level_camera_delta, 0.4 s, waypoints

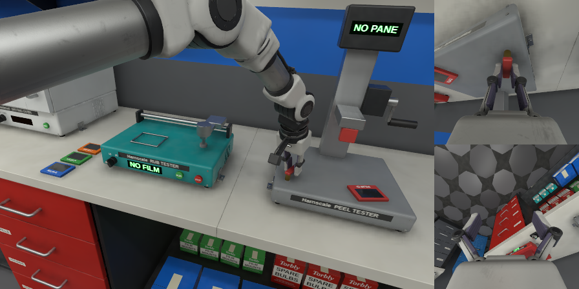R 484 183 -41, 0 100 0, -47 0 88, 96. L 230 371 595, 23 94 26, -73 0 68, 16. Camera 461, 2 46 89, 100 -4 0

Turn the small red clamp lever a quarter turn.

R500500500500500500500 L494501503499462500484
